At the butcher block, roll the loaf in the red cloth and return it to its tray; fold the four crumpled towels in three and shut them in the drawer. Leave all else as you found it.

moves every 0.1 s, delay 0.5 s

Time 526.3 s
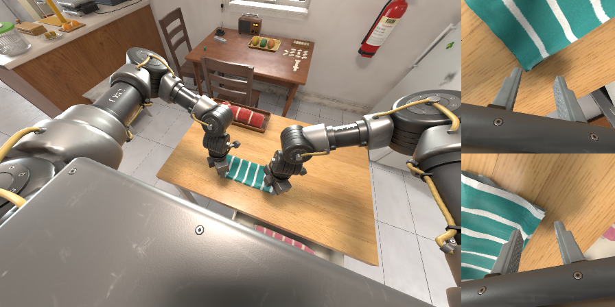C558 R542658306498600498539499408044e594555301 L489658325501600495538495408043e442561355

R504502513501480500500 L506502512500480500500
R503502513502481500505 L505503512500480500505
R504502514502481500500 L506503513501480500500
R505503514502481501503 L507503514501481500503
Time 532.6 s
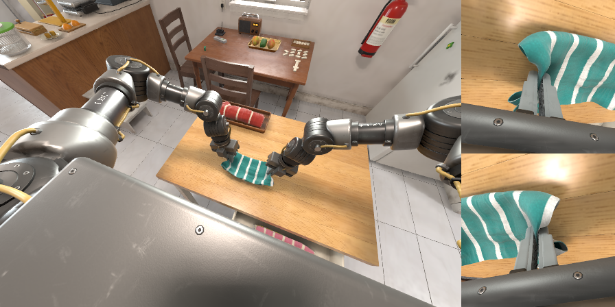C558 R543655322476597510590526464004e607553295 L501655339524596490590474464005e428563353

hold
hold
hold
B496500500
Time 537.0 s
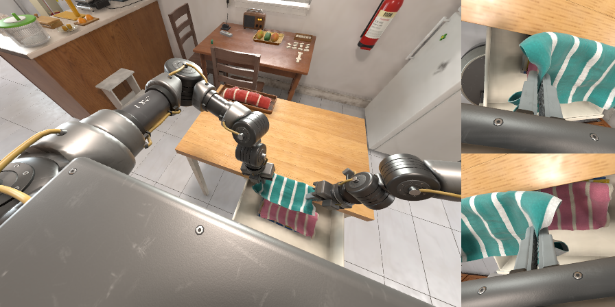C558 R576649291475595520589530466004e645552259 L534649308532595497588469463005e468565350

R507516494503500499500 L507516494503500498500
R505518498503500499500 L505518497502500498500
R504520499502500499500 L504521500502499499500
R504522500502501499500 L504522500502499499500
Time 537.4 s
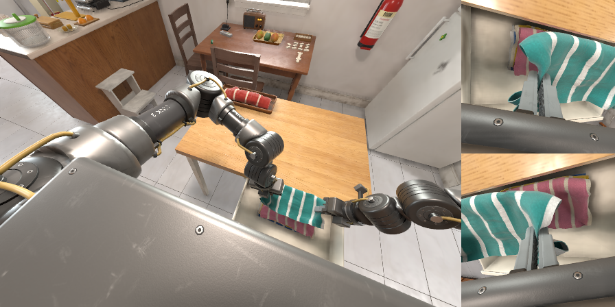C558 R584654280477594525589531467004e652560239 L542654297534594502587469463005e484572342

R503524500502501499500 L504523500
R503525500 L503524499502500499500
R502525500502500500500 L502525501502500499500
R502524501503500500500 L502524501502500498500
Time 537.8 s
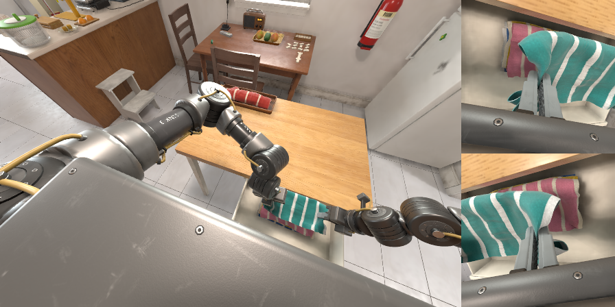C558 R587661278478593528589531468004e653566233 L545661295535593506587469462005e486578339

R502522500503500499500 L501523501502500498500
R502521501 L501521501
R502519501 L500519501
R502518501 L500518502e499507496
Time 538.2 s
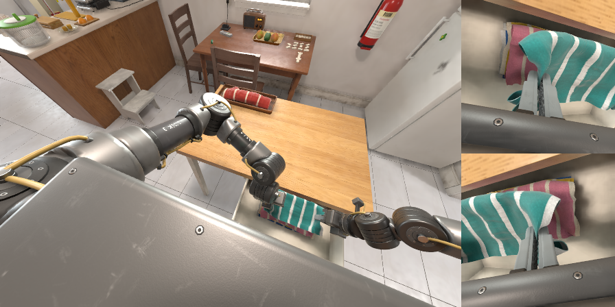C558 R588669278480593530589530467004e652571232 L546669295536593508587470462005e485584337

R502517500 L500517501e500507496
R501516500e496509503 L500516501
R501514500501500500500e497506504 L500514501
R501512501e497506503 L500512502
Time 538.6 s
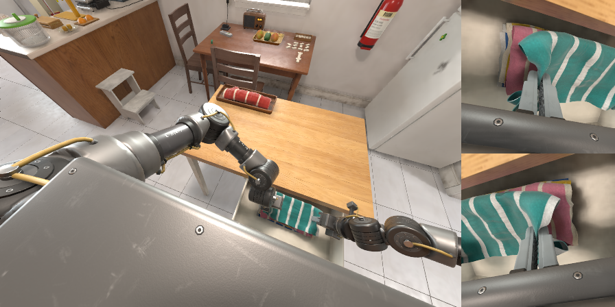C558 R589678278480592533590530468004e650577231 L547678295537592510587469461005e484590335

R501510501 L499510501501499500500
R501509500499501499500 L499509501501499501500
R501508500 L499508500
R501507500499500498500 L500507501500500502500
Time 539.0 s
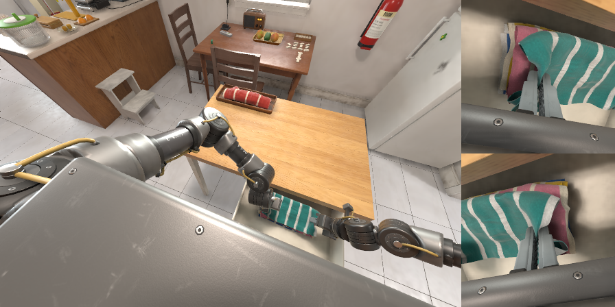C558 R590685278480592533590530468004e649581231 L547685296537592510587469461005e483593333

R501505500 L499506501
R501504500500500498500 L499504500501500501500
L499502499501500501500
hold
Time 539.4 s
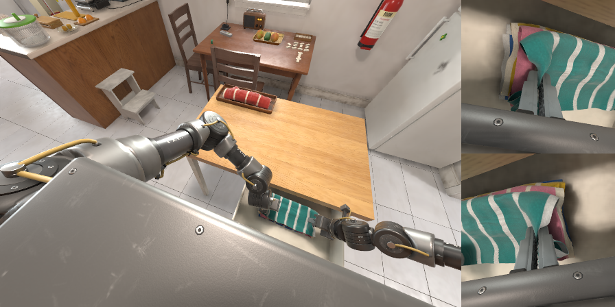C558 R591689279481592534590530468004e648583232 L547689296537592511587470461005e483596332

hold
hold
hold
hold
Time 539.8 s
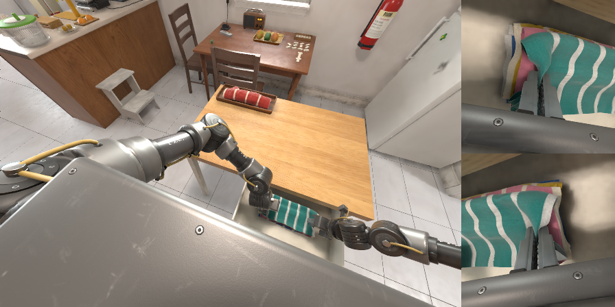C558 R591691279483593533590528468004e647585233 L547692296535593512588472461005e483597331

L499500501
hold
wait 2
R501499499499500499510 L498499501500500501510
R503499498499500498513 L496499502501500502513
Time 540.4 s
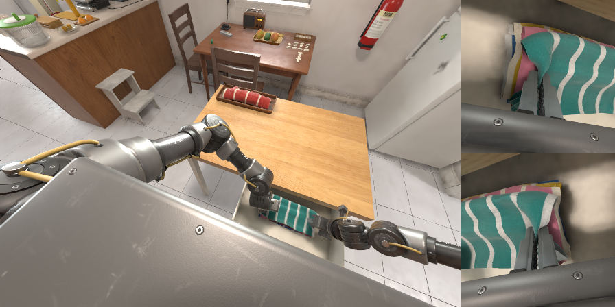C558 R591692279484593533590527467004e647585234 L547692296534593512588473461005e484597330

R504499498499500498500 L496499502501500502500
R504499498499501498508 L496499501501500502508
R503499499499501497500 L497499501501499502500
R502499499499500497509 L497499501501499503508
R501500499499500498500
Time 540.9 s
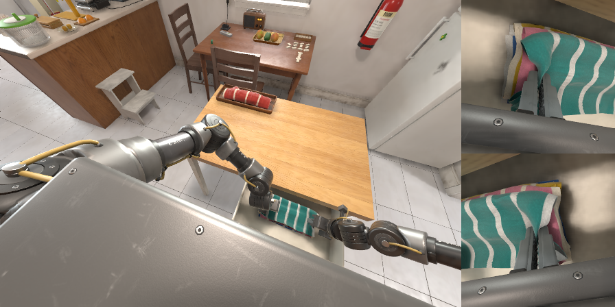C558 R591691279484593533591527467004e647585234 L546692297534593512588473461007e484597330

R501500499499500498500 L499500500501500502500
R501500500
R500499500499500499500 L499499500500500501500
R502500499499501498500 L498499501501500502500
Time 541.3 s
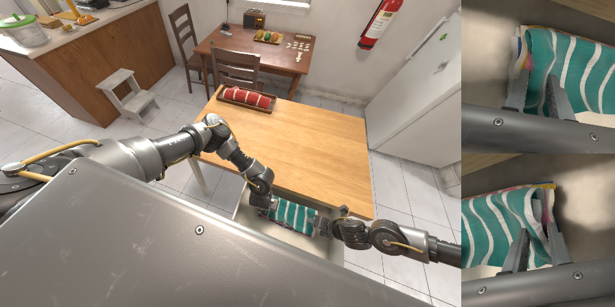C558 R593691278487594531591524466025e647584234 L545691297531594514589476461026e485596330

R504500499499501497500 L496500502501500504500
R507500498499501496500 L494500502502499504500
R509500497498500496497 L491500503502499504497
R510500495498500495500 L489500504502499504497
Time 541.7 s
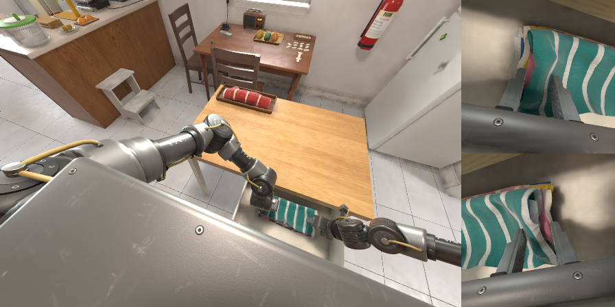C558 R593691278490595530592521466034e647584235 L544691298529595515590479461034e486596330

R511500496498500495500 L488500505501500505500
R510500495498501495500 L489500505501499505500
R510500496498501496500 L490500504502499505500
R508500496498501496500 L492500503502499504500
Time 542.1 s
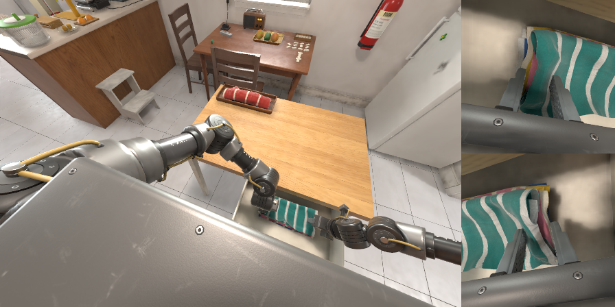C558 R595691277494596529592517465034e647584236 L543691298524596517591484461034e487596329

R507499498498500496500 L494499502502500504500
R504497498499500497500 L496498501
R501494499 L498495500
R499491497 L498491499
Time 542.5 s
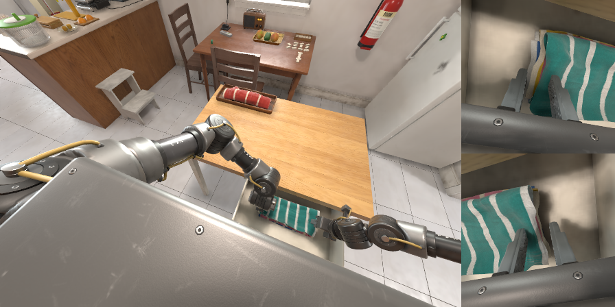C558 R599691276499596527593511464031e647583237 L539691300519596518592489462031e488596329

R499486497 L498486497
R499482496 L498482496
R499480495e504486500 L498480496
R498478495 L498478495
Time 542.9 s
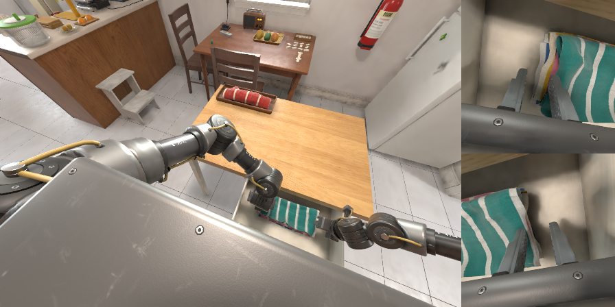C558 R601691275504597525593506464031e647582238 L536691301514597520592494462031e489595328

R498478495 L498478495e512481503
R498485497 L498485497
hold
hold
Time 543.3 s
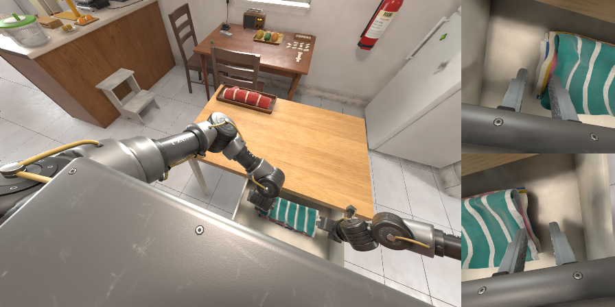C558 R601685273504597525593505463031e649578236 L536685300514597521592494462031e490592329

L500500500
hold
hold
hold
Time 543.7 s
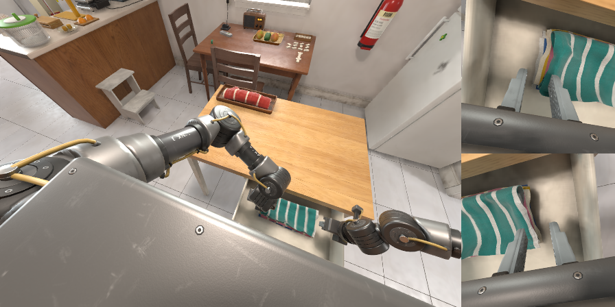C558 R601678272504597525593505463031e650575236 L535678298514597521592494462031e493587330

L501500499
hold
L500500499
hold
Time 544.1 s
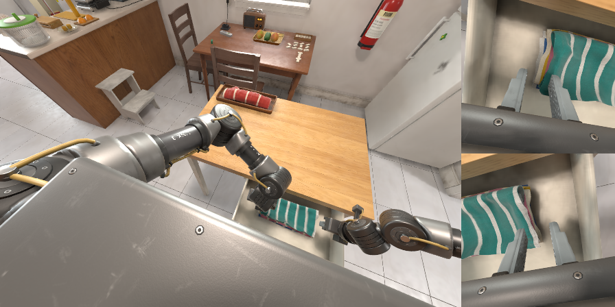C558 R600678272504597525593505464031e650575236 L535678298514597521592494462031e493587330

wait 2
R498500508502500499497 L499489500e506486502
R496500517503500498500 L498478501499500501500e511472505
R494500522504500497500 L497471502e513462508
R495501522505501497497 L494473502499500501500e510464508
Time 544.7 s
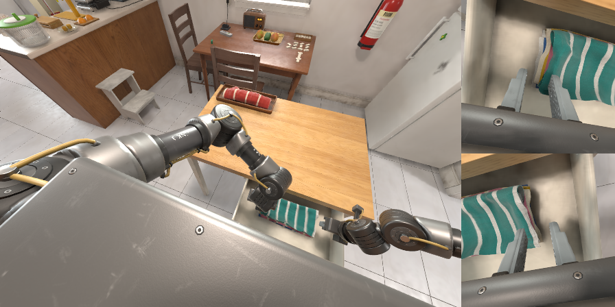C558 R600678272504597525593505464031e650575236 L535678298514597521592494462031e493587330

R496502521505501497500 L492473503499500501500e506466508
R496502518505500498500 L491475503498500501500e502469508
R496502516505500498500 L490477504e498473509
R497503513505500498497 L489479505e496477509
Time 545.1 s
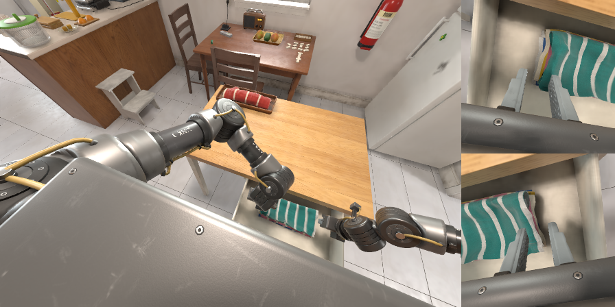C558 R599678276505596527593505464028e649576239 L535673298514597520592495462031e495583331

R498504511505500498500 L486480506499500501500e495475509
R499505507504500498500 L483481508e494470510
R500508505503500498500 L477481512498500501500e484472514
R501512503 L472482515e476476518
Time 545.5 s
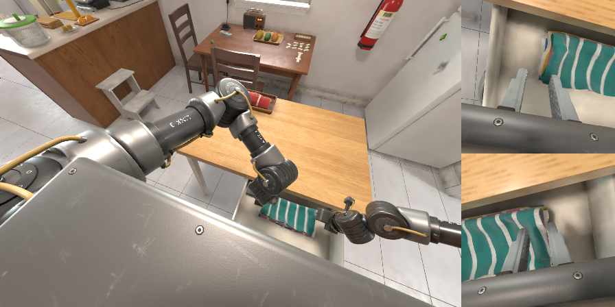C558 R598679283509594533593504463025e646578244 L532663299513597518592495462031e498570334

R500518501 L466483518
R500521501 L462483520499500500500
R500523500 L459483522498500501500
R500522501 L458484523
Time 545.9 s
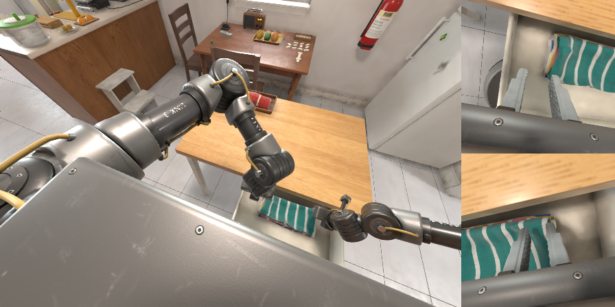C558 R597681287512591539593504463022e645582244 L525655302512598517592495462031e495557339

R500518501 L458485523
R500513501 L459486522499500501500
L461487521
L464489519498500501500
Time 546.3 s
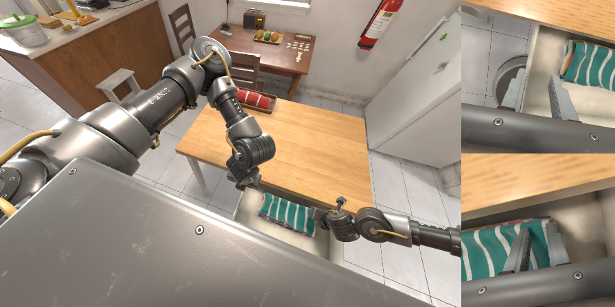C558 R598688288512591539593503464022e643585244 L513649309512598515592494462031e485551345

L468491517
L473492515
R500498499 L481495511499500501500
R500495498499500500500 L488497507
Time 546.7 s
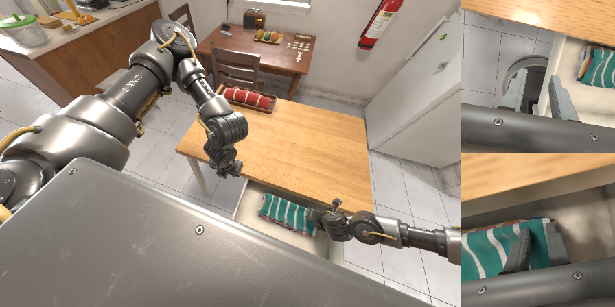C558 R598695288512591539593503463022e641589244 L497643318511598514592495462031e464546353

R499490497499500501500 L494498503
R499485497499500501500
R498480495499500501500
R497476494
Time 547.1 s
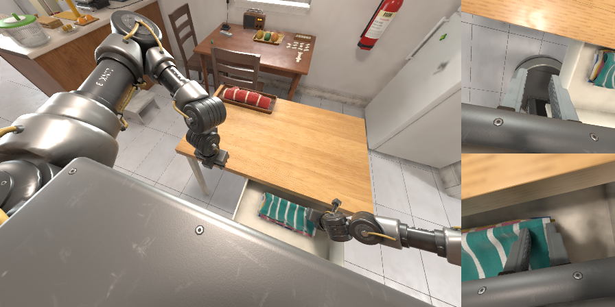C558 R598695288512591539593503464022e641590244 L486639324511599512592495462031e444543355

R497473493498500500500
R497472494e506482506
R499480497
hold
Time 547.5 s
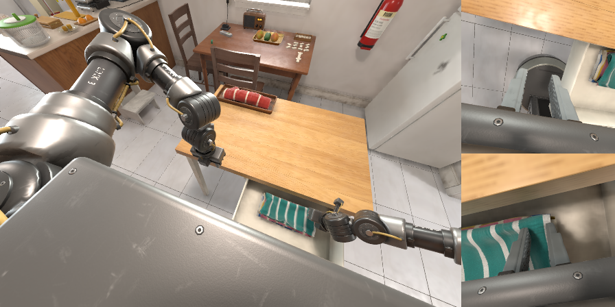C558 R597690287511592538593504464022e642588243 L483639325510599511592495462031e438542355

R500499499
hold
hold
R496495499500505502500
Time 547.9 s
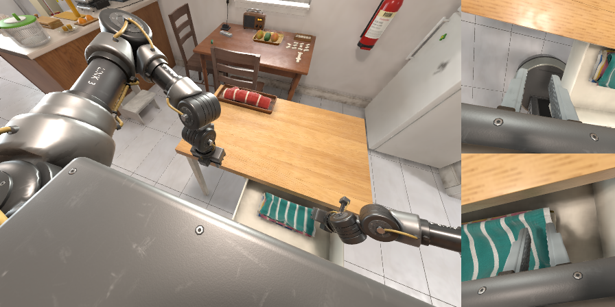C558 R596680284511592536593503464022e645582244 L483639325510599511593495462031e438542355

R493489498500509503503
R490485497500512504500
R490486497499513504504
R490486497499513504500
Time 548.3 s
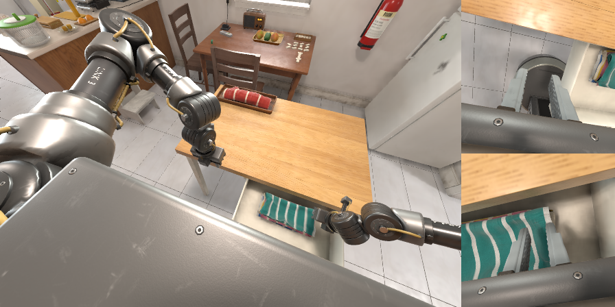C558 R596679284511593536593503463022e645580244 L483639325510599511592495462031e438542355

R491485497499513504505
R491486496499512504500
R490486497499512504500
R490486497499513504500
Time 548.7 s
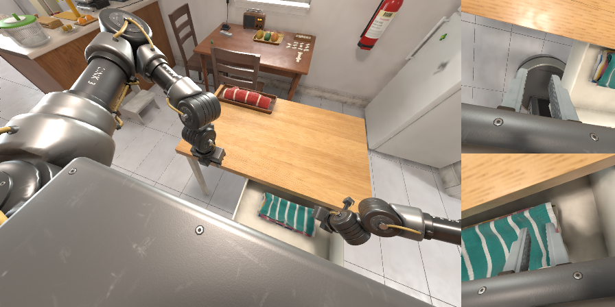C558 R594675283511593535588507453022e644579247 L483639325510599511592495462031e438542355

R491485497500513504503
R491486496499513504500
R491487497499512504500e485485527
R494491498499508502500e488490521
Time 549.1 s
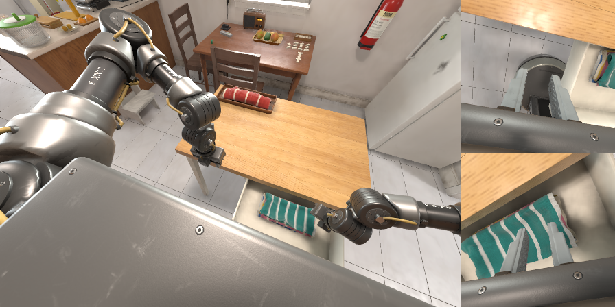C558 R590670282512594532579511439027e641577255 L483639325510599511592495462031e439542355

R498496499500504501500e494495509
hold
hold
hold
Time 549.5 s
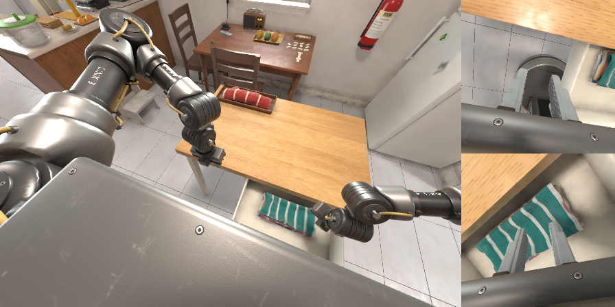C558 R586664281511595530567515427030e637573265 L483639325510599511592495462031e439542355

B497500500
R499500500 B488500500
B474500500
B461500500
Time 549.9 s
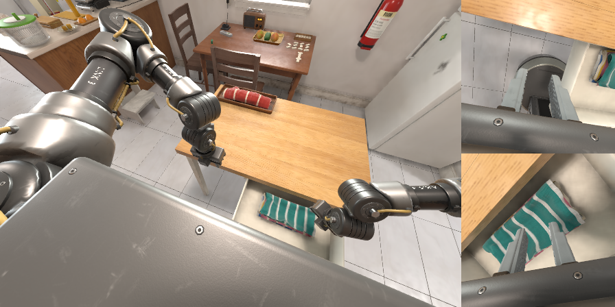C558 R585662280512595529562516423030e634570270 L483639325510599511592495462031e439542355

B450500500
B442500500
B437500501
B436500501
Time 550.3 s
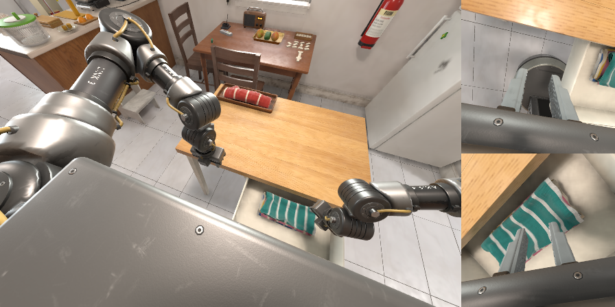C558 R585663280511595528562515423030e633570270 L483639324510599511593495462031e438542355

B438500501
B441500500
B449500500
B459500500
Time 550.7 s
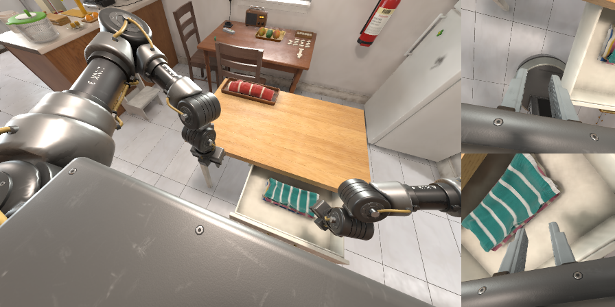C558 R585662281511595529562516423030e635570274 L483639325510599511593495462031e440542359

B472500500
L501502504499500500500 B485500500
hold
L501501503
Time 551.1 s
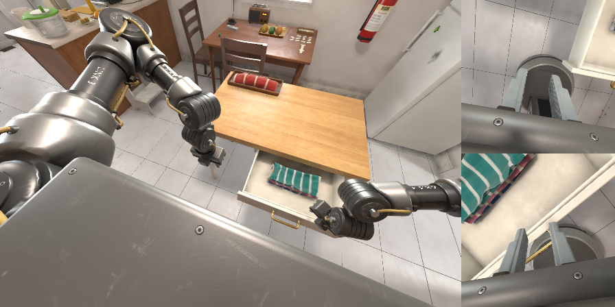C557 R585662281512595529562516423030e634571271 L483638325510599512592495462031e439542356

hold
hold
hold
R492501499501506502500
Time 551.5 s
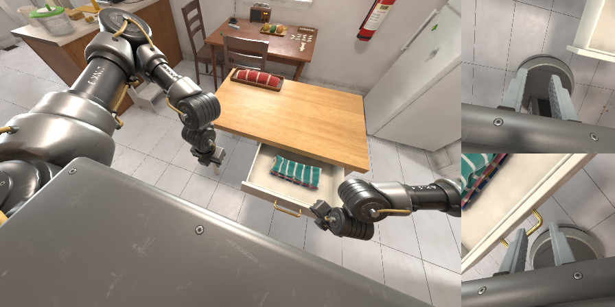C557 R585662281512595529562516423030e634571271 L483638326510599512592495462031e439542356

R486504500502512504500
R481506501502516505500
R481506500502517505500
R482506500503517505500e468503528
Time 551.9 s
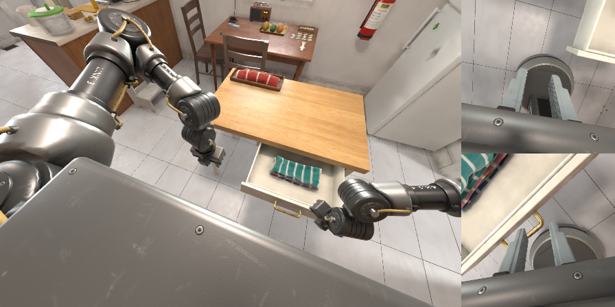C558 R585662280511595529562516423030e633570270 L483639325510599511592495462031e438542355

R484507500503516505500e468499526
R485508502503516505500e471500523
R486509502502516505500
R487509502502516505500
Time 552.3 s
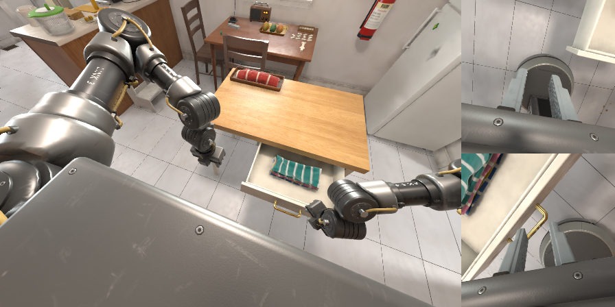C558 R579664280511595529546521414030e625573278 L483639325510599511592495462031e438542355

R488509502502517505497
R489509502503517505497
R489510502503516505500
R491511502503516505500
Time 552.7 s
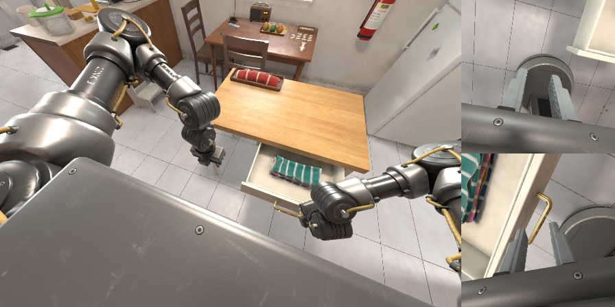C558 R574667281511595531528526408030e617573286 L483638325510599511592495462031e438542355

R492511503502516505500
R494511502502517505500
R495511501503516505500
R497512501503516505500
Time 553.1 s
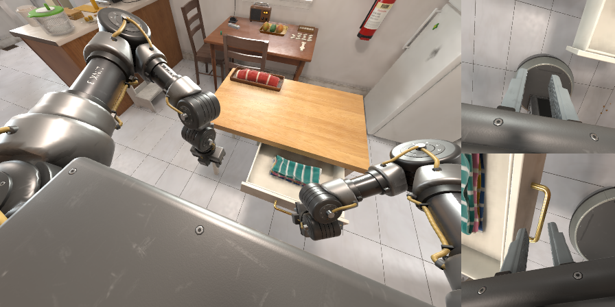C558 R569670282512594531505531405027e610577289 L483638325510599511592495462031e438542355

R498513500503515505500
R500514502502511503500
R501515502501505502500
R502518505e516512483
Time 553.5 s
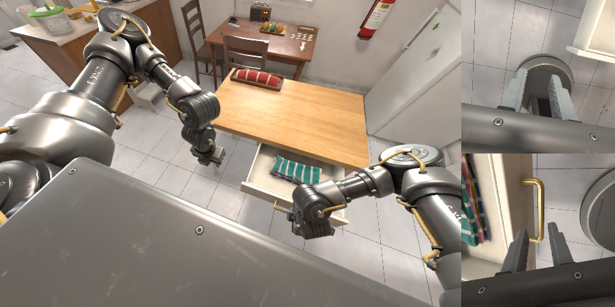C558 R566674283513594531482533407027e606581289 L483638325510599511592495462031e438542355

R502520506e520517476
R503522507e521520472
R504521507e519518473
R504520508e513513480
